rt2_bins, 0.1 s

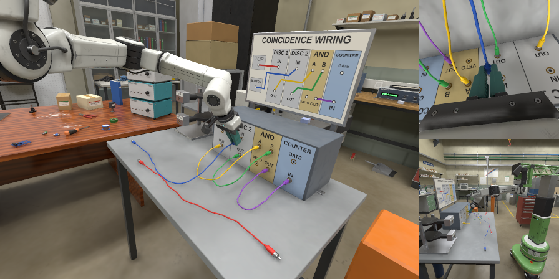R 886 -225 142, 49 -16 -86, 31 95 0, 11. Base. Camera 186 -531 457, 79 48 -39, 54 -84 5

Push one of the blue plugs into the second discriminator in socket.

0 136 132 127 128 127 128 255 128 128 128
